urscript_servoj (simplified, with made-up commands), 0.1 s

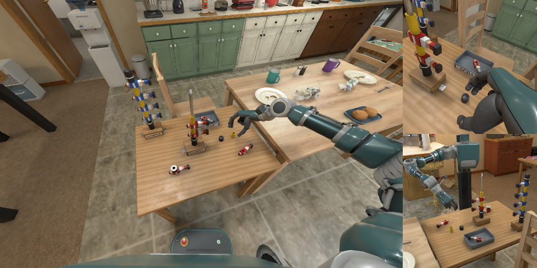R joints 71 61 -82 94 105 -44 1, 551 -164 160, -22 37 -90, 87 49 -2, 49, tips 15 15 124, 24 79 125, 6 79 126, -10 40 66, -21 39 59. Torso joints 639. Base. Head 0 51. Camera 129 -4 654, 62 1 -78, 1 -100 0
servoj([1.2411, 1.0659, -1.4395, 1.6474, 1.8390, -0.7766, 0.0168])
rq_move(126)
set_thumb([0.015, 0.015, 0.124])
set_index([0.024, 0.079, 0.125])
set_middle([0.006, 0.079, 0.126])
set_ring([-0.010, 0.040, 0.066])
set_little([-0.021, 0.039, 0.059])
set_torso([0.639])
set_base([0.000, 0.000, 0.0000])
set_head([0.0066, 0.8944])

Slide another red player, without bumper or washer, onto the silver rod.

servoj([1.1385, 1.0796, -1.3903, 1.5253, 1.9734, -0.8169, -0.2743])
rq_move(125)
set_thumb([0.014, 0.014, 0.124])
set_middle([0.006, 0.079, 0.125])
set_base([0.000, 0.000, -0.0001])
set_head([0.0056, 0.8942])
